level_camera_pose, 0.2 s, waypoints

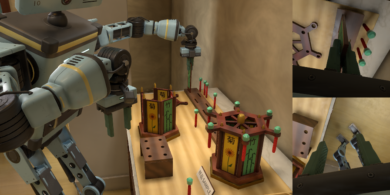R -93 418 730, 0 100 0, -75 -1 -67, 52. L 238 510 1570, 0 100 0, 99 0 13, 6. Base. Camera 683, -1 40 92, 100 3 0
R477604432500600500425499433052 L560627643500600500599500513006 B500500500

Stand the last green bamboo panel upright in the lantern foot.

L559615642499600500600501507000
